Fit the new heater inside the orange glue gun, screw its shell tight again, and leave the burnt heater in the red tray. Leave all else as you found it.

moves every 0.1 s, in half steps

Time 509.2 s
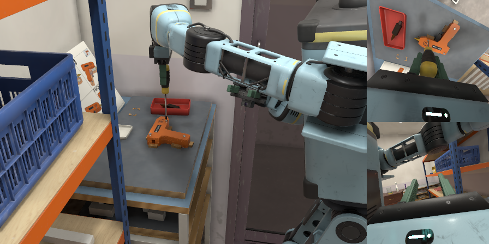C530 R540611493454458422414498551052e637663543 L484625540499600499505499400029e514573470

L499500494500386500500
L501500494500386500500
L503500495500386500500e497490495
L503500495500388500500
L503498495500386502500
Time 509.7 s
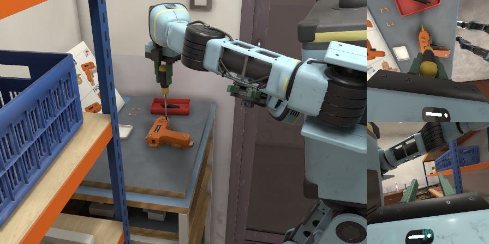C530 R540611493454458422414498551052e637663543 L484625539501600499590499457029e513572469

L503500497500386502500
L504500499500388500500
L506500499500386500500
L506500501500386502500
L504500501500386502500
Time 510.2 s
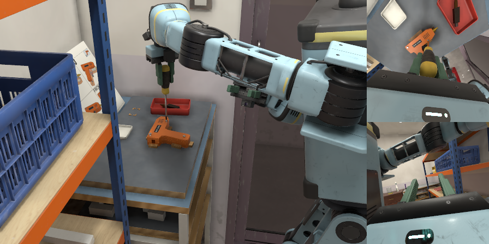C530 R540611493454458422414498551052e637663543 L486625539501600500580499559029e512571467

L504500501500386500500
L505500503500386500500
L503500503500388500500
L503498505500388500500
L501498506500386502500
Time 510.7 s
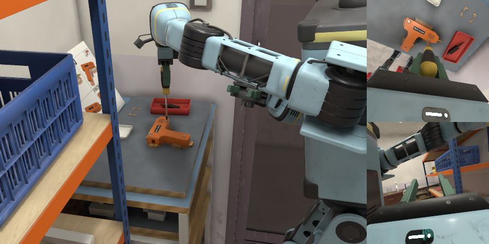C530 R540611493454458422414498551052e637663543 L486625540501600501486499599029e512570467

L499500504500386502500
L499502504500394500500
L500508502500434500500
L500514500500484500500
L501510498500544500500
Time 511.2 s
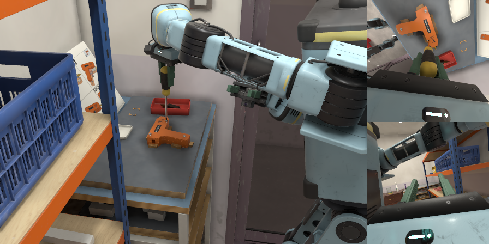C530 R540611493454458422414498551052e637663543 L486627540500600502436499577029e512570467

L501504496500592498500
L501504494500614498500
L499504494500618498500
L499504494500616498500
L497504497500616498500
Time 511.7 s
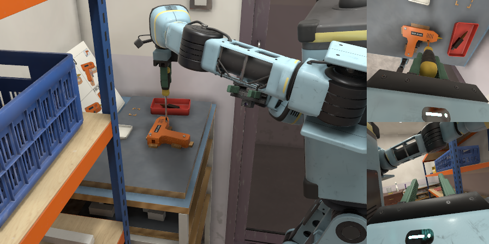C530 R540611493454458422414499551052e637663543 L486627539501600501524499597029e512571466

L497504497500618500500
L497504497500618500500
L495504497500614498500
L494504499500612498500
L494504501498610499500
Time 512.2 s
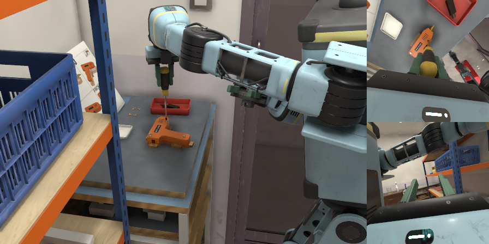C530 R540611493454458422414499551052e637663543 L485627539501600500599499515029e512572467

L496504501500612500500
L497504503500614500500
L497504503500616498500
L497504505500618498500
L499504504500618500500
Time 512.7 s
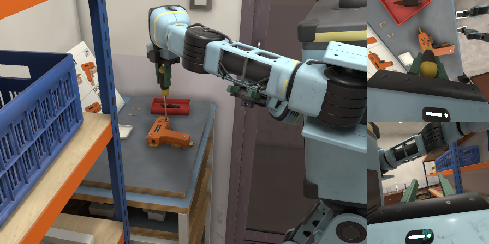C530 R540611493454458422414499551052e637663543 L484627540500600499561499421029e513573469

L499504506500618500500
L499504506500618498500
L501504506500616498500
L503504505500618500500
L505504503500618500500
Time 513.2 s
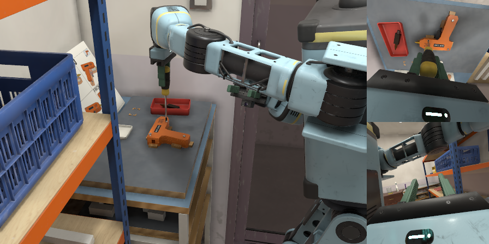C530 R540611493454458422414498551052e637663543 L484627541499600499468499405029e514574470

L505504503500614498500
L502504501500578498500
L502504501500532500500
L500504500
hold
hold
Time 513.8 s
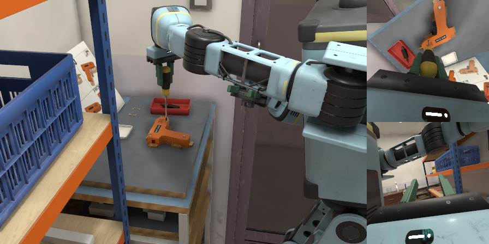C530 R540611493454458422414498551052e637663543 L485627541499600500422499437029e514574470

L500498500500496500500
L500490500500488500500
L498488499500454500500
L498494499500412500500
L497500497500392500500
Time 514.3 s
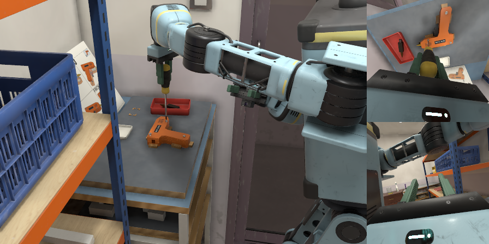C530 R540611493454458422414498551052e637663543 L484625541499600500450499414029e514573470

L497500495500388500500
L497500495500388500500
L499500494500386500500
L501500496500386502500
L501500496500388502500
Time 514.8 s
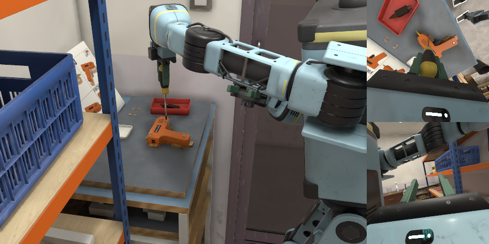C530 R540611493454458422414498551052e637663543 L484625540500600499552499415029e514573469

L503500495500388500500e497492495
L503500495500386500500
L503500497500386500500
L505500497500386500500
L506500499500386500500
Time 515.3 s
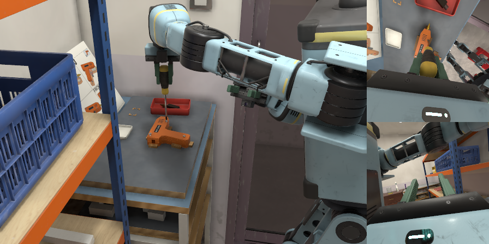C530 R540611493454458422414499551052e637663543 L485626539501600499600499505029e513572468

L504500499500386502500
L504500501500386502500
L504500501500386500500
L505500503500386500500
L505500503500388500500
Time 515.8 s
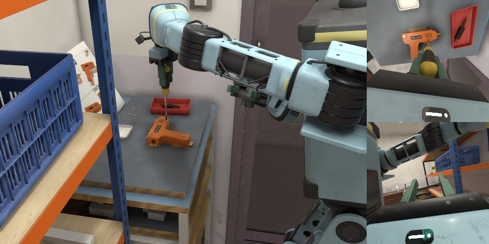C530 R540611493454458422414498551052e637663543 L486626539501600501552499586029e512571466

L503500505500386500500
L501500506500386500500
L501498506498386500500
L499498504499390502500
L499506502500424502500
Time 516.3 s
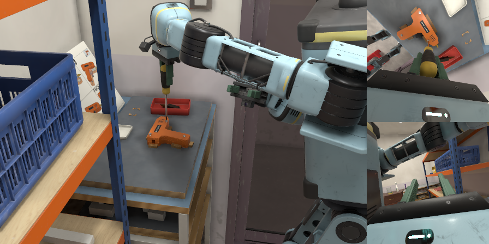C530 R540611493454458422414498551052e637663543 L486625540500600501441499581029e513570468

L500514502500474500500
L501512498500534498500
L501504496500584498500
L501504494500610498500
L501504494500616498500
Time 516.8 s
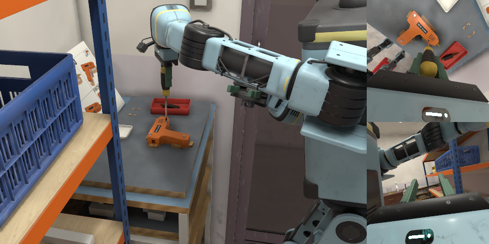C530 R540611493454458422414498551052e637663543 L486627540500600501466499594029e512571467

L499504494500616498500
L497504495500616498500
L497504497500618498500
L497504497500618498500
L495504497500616498500
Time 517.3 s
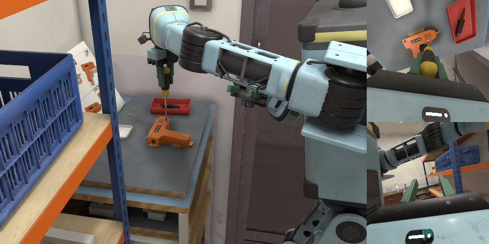C530 R540611493454458422414499551052e637663543 L485627539501600500575499566029e512572467

L496504499500612498500
L496504499500612498500
L496504501500610498500
L496504501500612498500
L497504503500616500500
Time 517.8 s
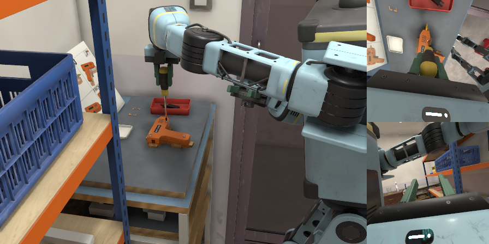C530 R540611493454458422414499551052e637663543 L484627539501600499595499468029e513573468

L497504505498618500500
L497504505498618499500
L499504504500616498500
L501504504500616500500
L501504504500616500500
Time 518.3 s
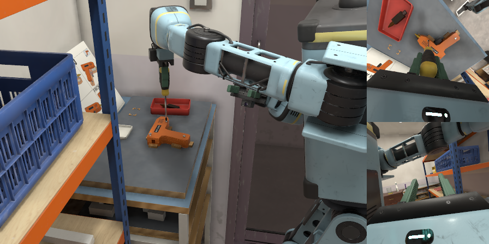C530 R540611493454458422414498551052e637663543 L484627540499600499515499401029e514574470

L501504504500616498500
L503504505500616498500
L505504503500616500500
L505504503500588500500
L500504502500542500500
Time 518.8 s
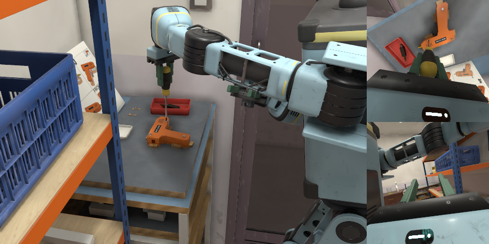C530 R540611493454458422414498551052e637663543 L485627541498600500429499430029e514574470

hold
hold
L500496500500494500500
L498490500500482500500
L498490499500446500500
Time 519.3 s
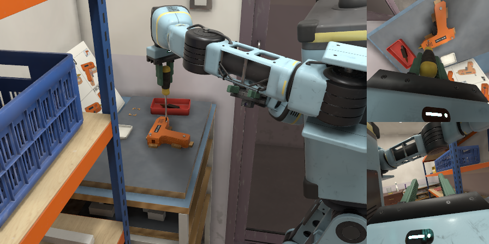C530 R540611493454458422414499551052e637663543 L484626541499600500426499432029e514574470

L497496497500408500500
L497500495500390502500
L497500497500388502500
L497500497500388500500
L499500494500386500500
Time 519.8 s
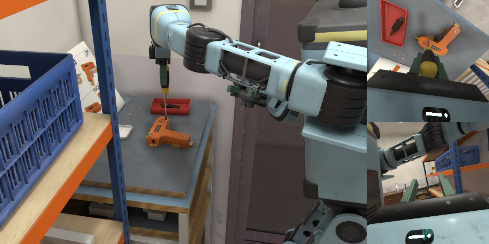C530 R540611493454458422414498551052e637663543 L484626540499600499515499401029e514573470

L501500494500386500500e496490493
L503500495500386502500
L503498495500386502500
L503498495500386500500
L503500497500386500500
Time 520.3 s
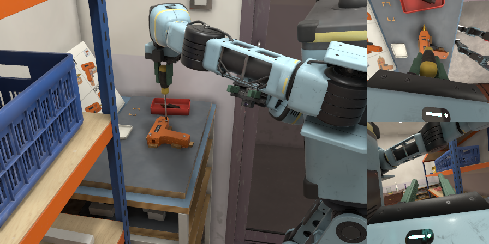C530 R540611493454458422414498551052e637663543 L484626539500600499590499457029e513571469

L503502497500386502500
L506500499500386502500
L506500501500388500500
L504500501500386500500
L504500501500386502500
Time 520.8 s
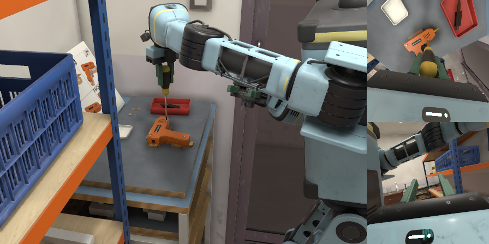C530 R540611493454458422414498551052e637663543 L485626539502600500581499559029e512571467

L505498503500386502500
L503498503500386500500
L503500505500386500500
L501500506500386500500
L501500504500386502500
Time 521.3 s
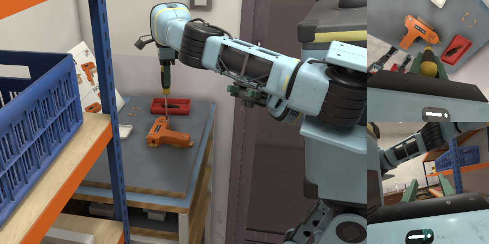C530 R540611493454458422414499551052e637663543 L486626540501600501475499597029e512570467

L499502504500394502500
L499508502500434500500
L500514502500484498500
L501510498500546500500
L503504495500592500500
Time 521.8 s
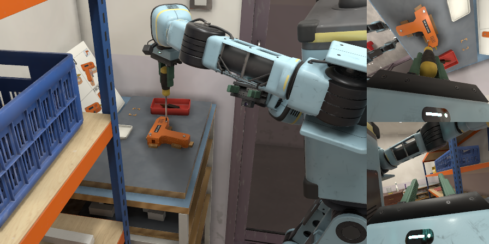C530 R540611493454458422414498551052e637663543 L486627540500600501443499582029e512570467

L501504494500612498500
L499504494500616498500
L499504494500616498500
L497504497500618498500
L497504497500618498500
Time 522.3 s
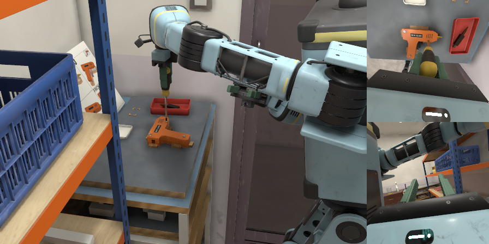C530 R540611493454458422414499551052e637663543 L486627539501600501544499590029e512571466

L497504497500618498500
L495504497500614498500
L496504499500612498500
L496504501500612500500
L496504501498612500500
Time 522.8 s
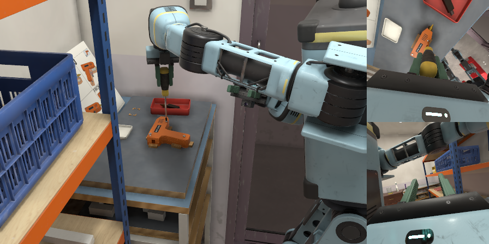C530 R540611493454458422414499551052e637663543 L485627539501600500600499505029e512573467

L497504503498612499500
L495504503500616498500
L497504503500616498500
L499504504500616500500
L499504504500618500500
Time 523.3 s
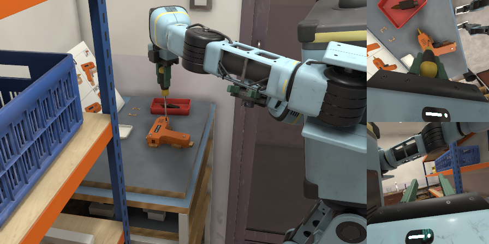C530 R540611493454458422414499551052e637663543 L484627540500600499552499415029e513574469

L499504504500618498500
L501504506500616498500
L503504505500618500500
L505504505500618500500
L503504503500614500500
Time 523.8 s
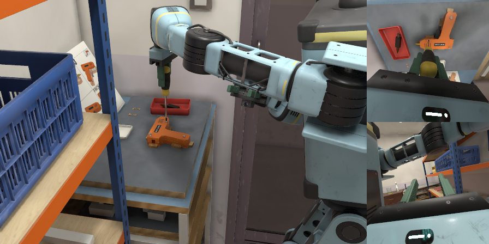C530 R540611493454458422414498551052e637663543 L484627541499600500448499414029e514574470

L502504501500578500500
L500504502500534500500
hold
hold
L500496500500494500500
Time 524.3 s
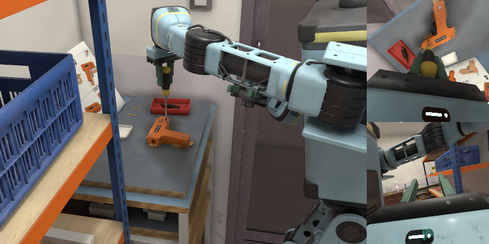C530 R540611493454458422414498551052e637663543 L485627541499600500422499437029e514574470

L498490500500482500500
L498490499500446500500
L497496497500408500500
L497500497500390502500
L497498497500388502500
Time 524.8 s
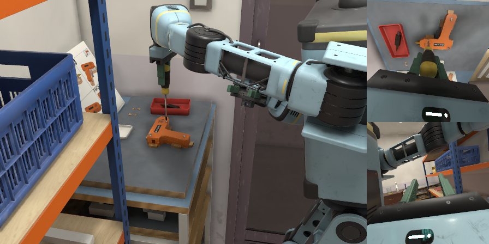C530 R540611493454458422414498551052e637663543 L484626541499600499473499404029e514573470

L497500495500386500500
L499500494500386500500
L501500494500386500500
L502500493500386502500e496490493
L503500495500386502500
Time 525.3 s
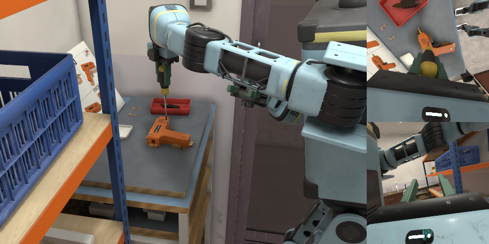C530 R540611493454458422414498551052e637662543 L484626539500600498572499431029e514572469

L503498497500386500500
L503502497500388500500
L503500497500388502500
L506498499500386502500
L506500501500386500500
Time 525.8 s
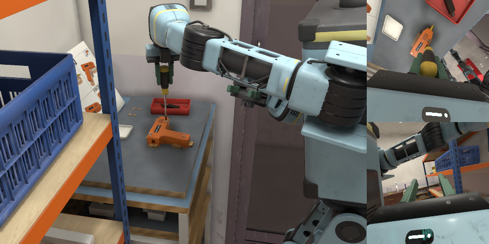C530 R540611493454458422414498551052e637662543 L485626539501600499595499531029e513571467

L504500501500386500500
L504500501500386500500
L505500503500386502500
L503500503500386502500
L503500503500388500500
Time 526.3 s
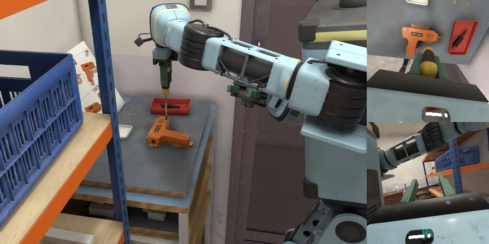C530 R540611493454458422414498551052e637662543 L486626539501600501528499596029e512570467

L501500504500386500500
L501500506500386500500
L499500506500394500500
L499506504500434500500
L500512500500484500500
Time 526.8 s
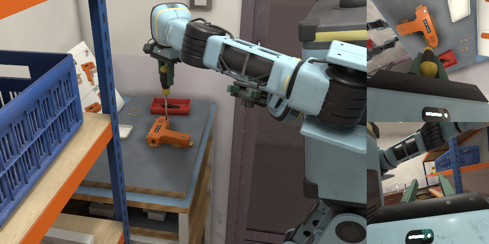C530 R540611493454458422414498551052e637662543 L486626541500600502432499573029e513570468

L501512498500546500500
L501506496500592500500
L501504496500610498500
L499504494500616498500
L499504494500618498500
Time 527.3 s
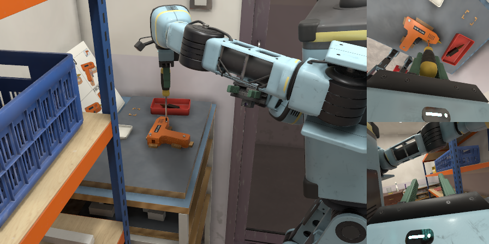C530 R540611493454458422414499551052e638662543 L486627540501600501491499600029e512571467

L497504495500616498500
L497504497500616498500
L495504497500616498500
L495504497500616498500
L496504499500612498500
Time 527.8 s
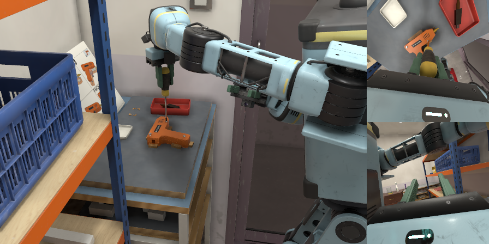C530 R540611493454458422414499551052e638662543 L485627539501600500589499545029e512572467

L496504501500612500500
L496504501500612500500
L497504503500614498500
L497504503500616498500
L497504505500616498500
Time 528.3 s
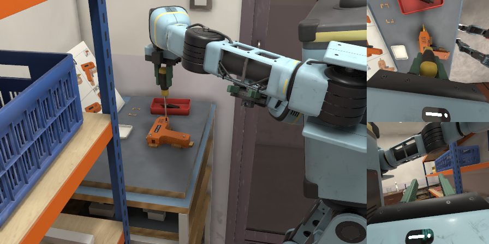C530 R540611493454458422414499551052e637662543 L484627539500600499583499445029e513573469

L499504504500616498500
L499504504500616500500
L501504504500616500500
L501504506500618498500
L501504506500618498500
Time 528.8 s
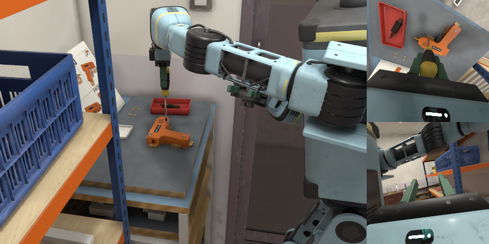C530 R540611493454458422414498551052e637662543 L484627541499600499489499401029e514574470

L503504503500616500500
L505504503500614500500
L502504501500578500500
L500504502500532500500
L500504500
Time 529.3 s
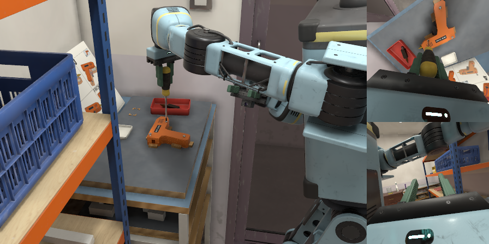C530 R540611493454458422414498551052e638662543 L485627541499600500423499437029e514574470

L500504500500502500500
hold
L500498500500496500500
L500490500500488500500
L498488499500454500500
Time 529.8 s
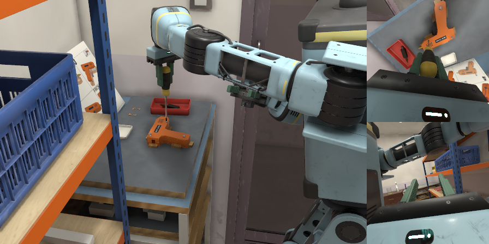C530 R540611493454458422414499551052e637662543 L485627541499600500424499435029e514574470

L496494499500412500500
L497500497500392500500
L497500495500388500500
L497500495500388500500
L499500494500388500500
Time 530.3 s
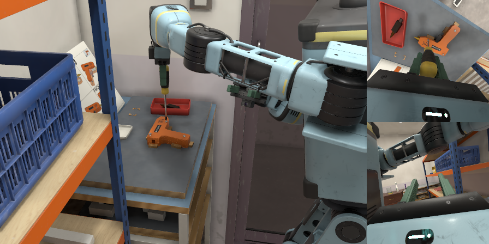C530 R540611493454458422414498551052e637662543 L483626540499600499512499401029e514573470

L501500496500388502500
L503500495500386502500e494490493
L503500495500386500500
L503500495500386500500
L503500495500386500500
